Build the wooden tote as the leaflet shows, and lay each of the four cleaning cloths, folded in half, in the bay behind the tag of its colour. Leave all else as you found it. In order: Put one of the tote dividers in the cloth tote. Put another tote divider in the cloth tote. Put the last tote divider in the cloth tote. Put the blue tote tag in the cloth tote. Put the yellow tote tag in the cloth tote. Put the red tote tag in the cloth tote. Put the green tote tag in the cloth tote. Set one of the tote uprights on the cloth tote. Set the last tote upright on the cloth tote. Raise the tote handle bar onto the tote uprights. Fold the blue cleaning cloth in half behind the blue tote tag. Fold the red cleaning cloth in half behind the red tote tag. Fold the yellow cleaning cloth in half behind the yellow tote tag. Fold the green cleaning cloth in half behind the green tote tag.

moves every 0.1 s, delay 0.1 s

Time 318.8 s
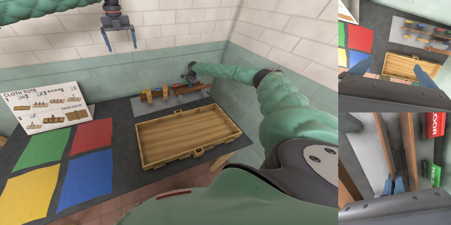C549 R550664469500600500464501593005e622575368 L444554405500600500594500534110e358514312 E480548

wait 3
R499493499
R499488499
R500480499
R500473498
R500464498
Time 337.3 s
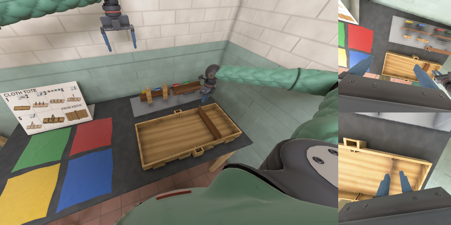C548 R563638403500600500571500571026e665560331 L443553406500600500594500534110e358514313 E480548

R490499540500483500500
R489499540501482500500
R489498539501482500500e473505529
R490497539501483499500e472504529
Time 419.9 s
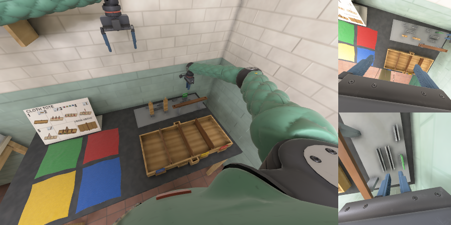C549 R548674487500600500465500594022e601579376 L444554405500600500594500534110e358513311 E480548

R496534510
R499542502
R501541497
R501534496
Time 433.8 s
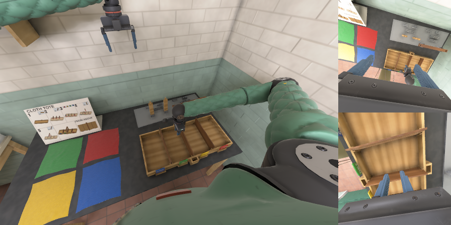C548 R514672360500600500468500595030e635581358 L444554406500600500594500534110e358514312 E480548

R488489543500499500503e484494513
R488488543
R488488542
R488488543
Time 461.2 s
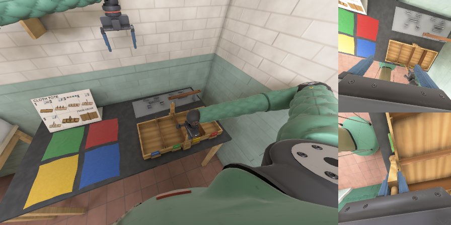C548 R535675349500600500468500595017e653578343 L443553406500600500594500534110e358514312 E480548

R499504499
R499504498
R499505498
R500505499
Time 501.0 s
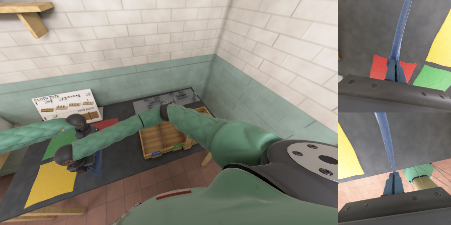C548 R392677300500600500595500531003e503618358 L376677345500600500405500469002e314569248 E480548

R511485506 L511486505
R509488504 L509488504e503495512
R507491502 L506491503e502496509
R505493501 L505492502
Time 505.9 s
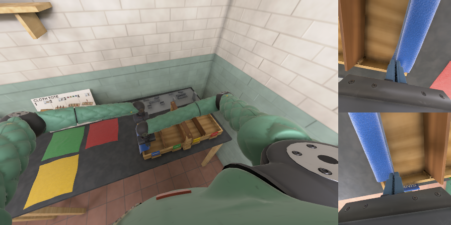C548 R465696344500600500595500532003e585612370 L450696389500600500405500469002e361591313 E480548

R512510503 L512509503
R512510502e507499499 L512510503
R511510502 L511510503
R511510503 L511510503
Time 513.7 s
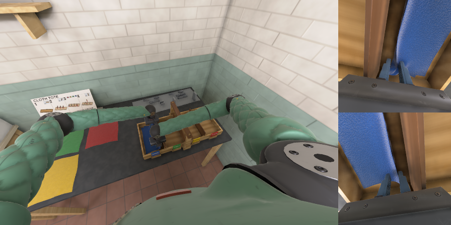C548 R480710349500600500595500531022e598613366 L465710394500600500405500469022e377601321 E480548

R499486499 L499486499
R499482499 L499481499
R499478498500500500503 L499477498
R498473498 L498473497
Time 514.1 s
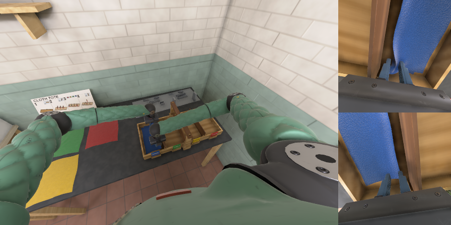C548 R480705349500600501595500531022e598611367 L465705394500600500405500469022e376598321 E480548

R497471498500500499504 L497471497500500500503
R496471497 L496471497
R496473497e496488507 L496473497500500500505
R495476497e496489507 L496475498
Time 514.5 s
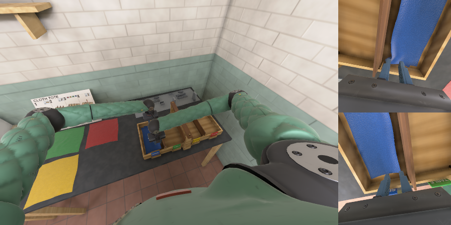C548 R479695348500600501595500531026e599607369 L464695394500600500405500468025e371592320 E480548

R496477498500500500503e496490506 L496477498
R497481497 L497481498
R497483498 L498484497
R497486498 L498485498
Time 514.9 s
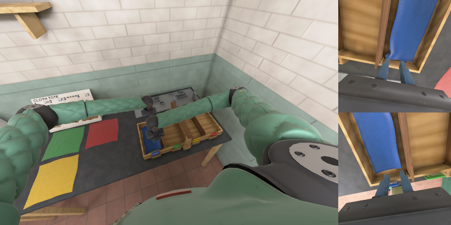C548 R478686348500600500595500531029e598603371 L463686393500600500405500469027e368588320 E480548

R498488498 L497488498500500500503
R498491498 L498490498
R499494498 L499493498
hold
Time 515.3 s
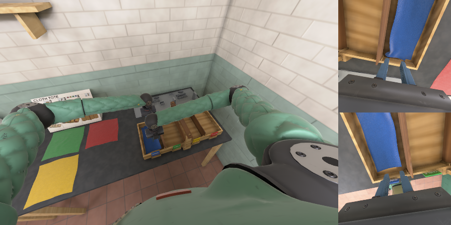C548 R477681348500600500595500531029e598601372 L462681393500600500405500469030e367585320 E480548

hold
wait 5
L498499498
hold
hold
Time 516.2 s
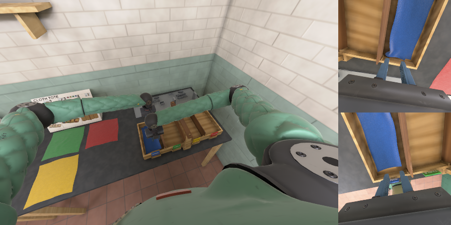C548 R477681348500600500595500531029e598601372 L462681393500600500405500469030e367585320 E480548

hold
L499499499500498500500
L498499499500495500500
L496500500500492500500
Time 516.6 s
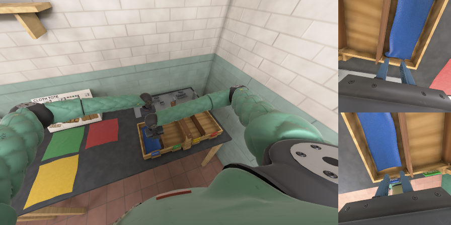C548 R477681348500600500595500531029e598601372 L462681393500600500406500467030e366585320 E480548

L495501501500489500497
L494503501500485500500
L493503502500483500500e503506500
L492504502500481500500
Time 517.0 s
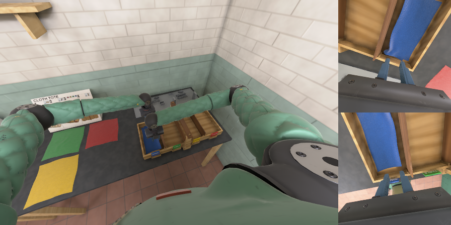C548 R477681348500600500595500531029e598601372 L460682394500600500413500451027e366587319 E480548

L492503503501481500500
L493504502501482500500
L493503502500482500500
L493503502500482500497
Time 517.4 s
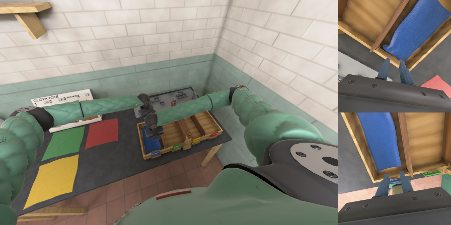C548 R477681348500600500595500531029e598601372 L457684395500600500429500430027e365589318 E480548

L493503502500482500500
L493503502500482500500
L493504503500481500496
L492504503500481500500
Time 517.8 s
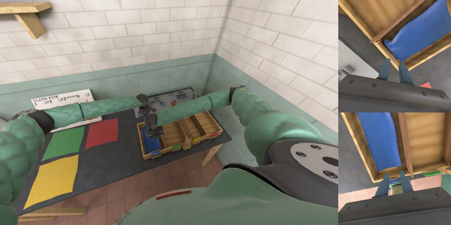C548 R477681348500600500595500531029e598601372 L455686397500600500449500414023e365591316 E480548

L493504502500482500500
L493503502500482500500
L493503502501482500500e504506501
L492503502501481500497
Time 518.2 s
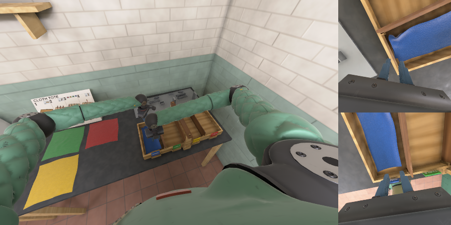C548 R477681348500600500595500531029e598601372 L452688398500600500474500404023e364594315 E480548

L492503502500481500500
L493504502500482500500
L493506502500482500500
L494510501500482500500
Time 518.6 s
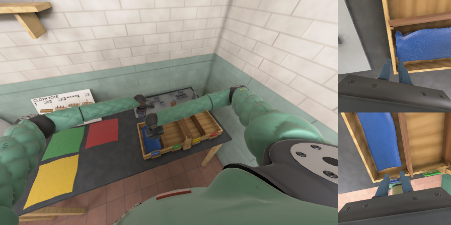C548 R477680348500600500595500531029e598601372 L449691400500600500503500400020e364597313 E480548

L494514501500482500500
L496515501500484500500
L497513500500486500500
L498509499501490500500
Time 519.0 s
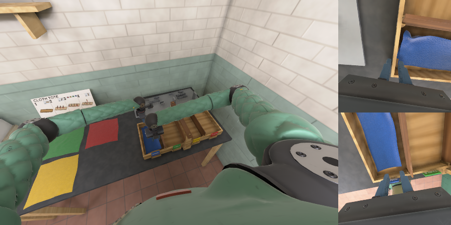C548 R478680348500600500595500531029e598601372 L447696401500600500524500403020e365601312 E480548

L498505499501494500500
L499502499500497500500
hold
hold
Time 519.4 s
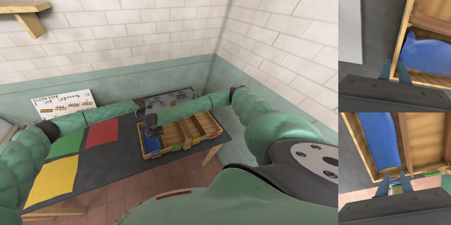C548 R478680348500600500595500531029e598601372 L447699401500600500532500405020e366603312 E480548

hold
L499500499
L499502499
L499506499
L498509499
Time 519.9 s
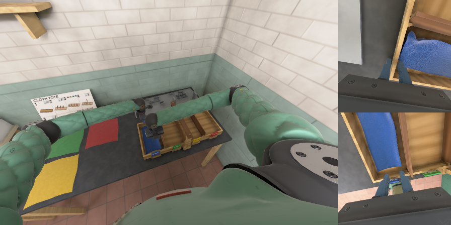C548 R477680348500600500595500531029e598601372 L446700401500600500532500405020e366603312 E480548

L498512499
L499512499
L500513499
L500514499
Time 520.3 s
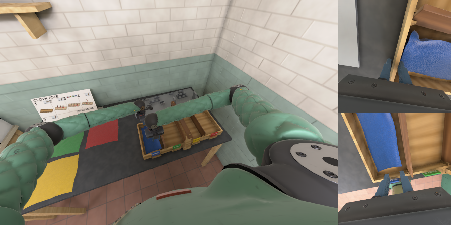C548 R477680348500600500595500531029e598601372 L446705401500600500532500405020e367606311 E480548

L499513499
L499510498
L499507499
L500504499e508502504
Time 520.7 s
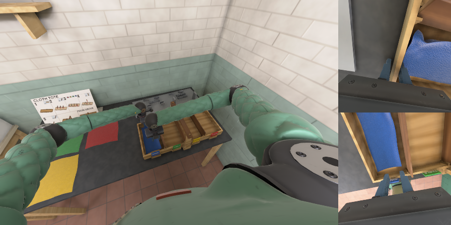C548 R477680348500600500595500531029e598601372 L446711401500600500532500405020e369609311 E480548

L500501499
hold
hold
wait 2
L499499499
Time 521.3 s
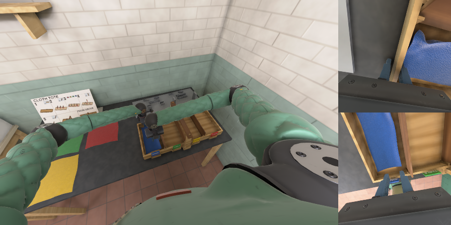C548 R477681348500600500595500531029e598601372 L446712402500600500532500405020e370609312 E480548

hold
L500500498
L499500498
L498501498
L496501498
L494500497
L492500496
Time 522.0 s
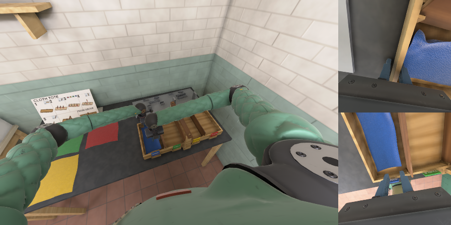C548 R477681348500600500595500531029e598601372 L445712402500600500532500405020e369609311 E480548

L492500496
L492500496
L492500496
L492500496
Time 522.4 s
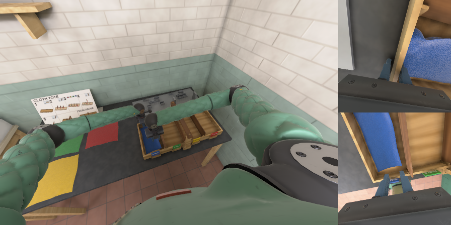C548 R477681348500600500595500531029e598601372 L443712401500600500532500405020e368609310 E480548

L493500496
L493500497
L494500497
L495500498
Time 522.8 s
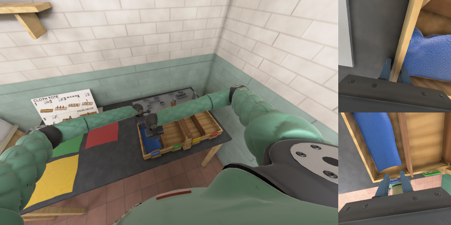C548 R477681348500600500595500531029e598601372 L441712400500600500532500405020e366608309 E480548

hold
hold
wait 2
R495499498 L498495498
R491498498500500500503 L498489498
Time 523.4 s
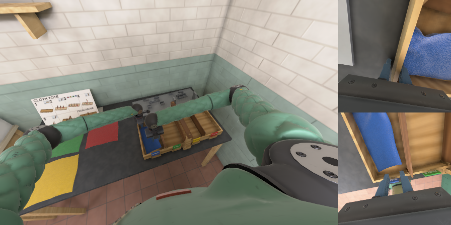C548 R477681348500600500595500531029e598601372 L440712400500600500532500405020e365608309 E480548

R485497497 L499481499
R481497497500500500504 L500475499
R476497496e474503506 L500468498
R472497496e469503507 L499463498
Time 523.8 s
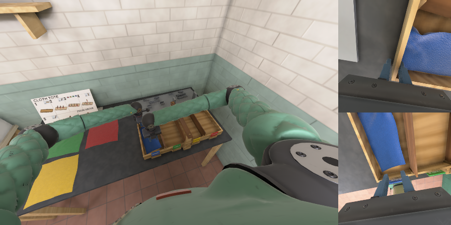C548 R472680347500600500595500531033e593603373 L439706399500600500532500405020e363605308 E480548

R467497496e465505506 L494463499500503500500
R463499497500500500504e462507505 L487469500500506500503
R461500500e460507504 L478480501500512500500
R460502502e460507503 L470492501500517500506
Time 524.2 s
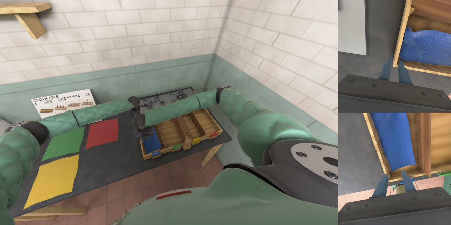C548 R459680346500600500595500531037e580605375 L437692400500600500528500404020e358598308 E480548

R460504503e459507502 L465499501500519500500
R460505504501500500503 L465499502500519500500
R462505504 L465500501500519500500
R462504504 L466500502500519500505
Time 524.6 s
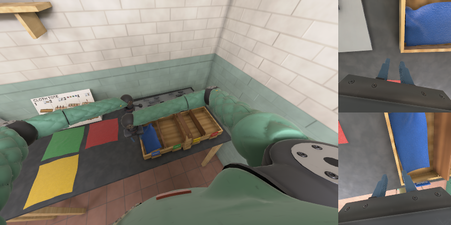C548 R443682348501600500595499531040e564607376 L425690401500600500503500400026e352594304 E480548

R462504504500501501500 L465500501500520501500
R462504505e462504496 L466500502500519501500e496495497
R462505505e460503495 L465499502500519500500e496495497
R461505505501500500504e460503494 L466499503501519500505
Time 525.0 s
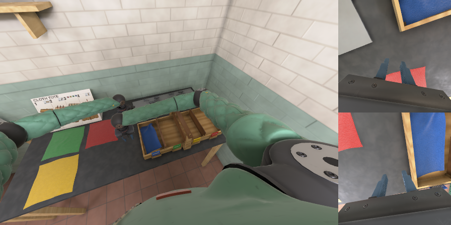C548 R428684350500600500595500531040e549609375 L410691402500600500475500403031e348591300 E480548

R461505504e460505492 L466500502500520500500
R462504505500500501500e461504491 L466500502500520500503
R462504505e461503490 L465499502500520501500
R463504505500501501503 L467500502500519501500
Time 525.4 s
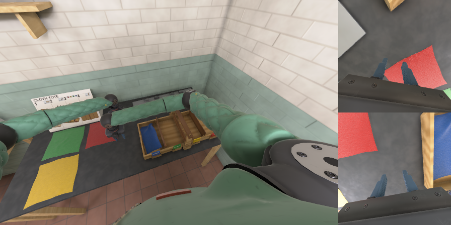C548 R411687353501600500595499530044e534610373 L396692403500600500449500414039e344589297 E480548

R462504504 L467500502500519500500
R463504505 L466499502500519500505
R462504505 L466499502501519500500
R462504505e456500483 L466499502501519501503
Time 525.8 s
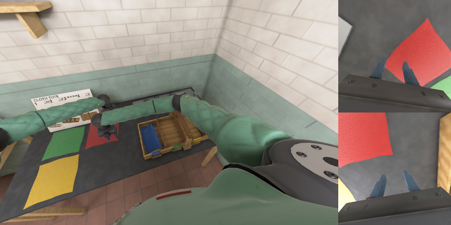C548 R396690355500600500596500530047e520611368 L382693404500600500428500431044e341587294 E480548

R463505504e456499482 L467500502500519501500
R462505505501500501503 L466500502500520501500
R467508505 L468501502500519500500
R471510504 L470502503500517500503
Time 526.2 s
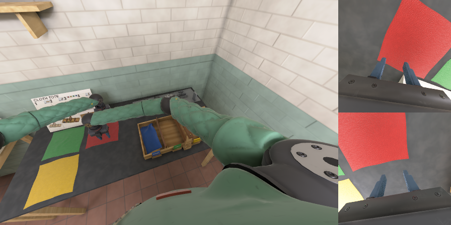C548 R380692358500600500596500530047e504611362 L368693406500600500411500454047e340587292 E480548

R478514503 L474507504500512500500
R483517503 L479513504500507500500
R487518503500501500500 L483518504
R490516502 L486519505
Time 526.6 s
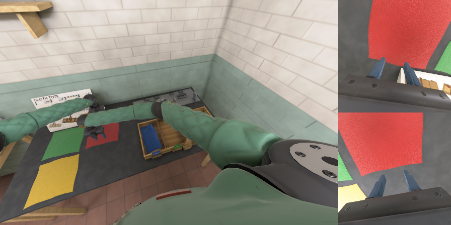C548 R370699360500600500596500530050e494613355 L356697408501600500404500471050e341589292 E480548

R492513502 L488517505501500501500
R494510501 L491514503
R496507500e481500485 L493509501
R497504500 L496505501
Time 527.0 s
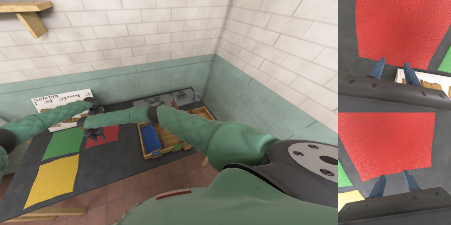C548 R365705361501600500596500529050e488615350 L351705410500600500404500471050e345593294 E480548

R499501500 L499501501
L501500500
hold
hold
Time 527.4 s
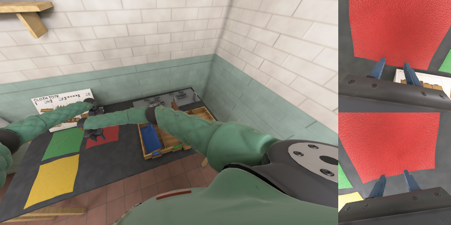C548 R364707361500600500596500529050e486615349 L349707410500600500404500471050e346595295 E480548

R501498499
hold
R502498499 L502497499
R503497500 L503497500
